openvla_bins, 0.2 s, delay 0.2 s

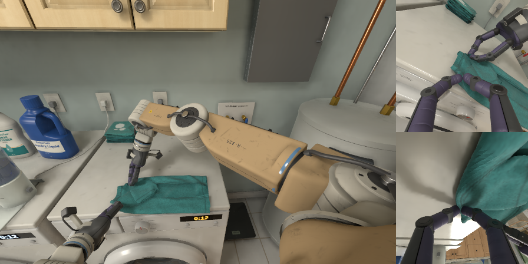R -258 191 606, -36 91 23, 45 38 -81, 0, tips 0 -11 144, 0 5 143. L -269 237 505, -4 -11 99, 81 -58 -3, 0, tips 0 10 144, 0 -7 144. Base. Head -45 31. Camera 499, 0 -85 -52

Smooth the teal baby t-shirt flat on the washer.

129 125 127 133 124 127 0 128 128 128 128 128 128 129 127 127 128 128 129 0 128 128 128 128 128 128 128 128 128 128 128
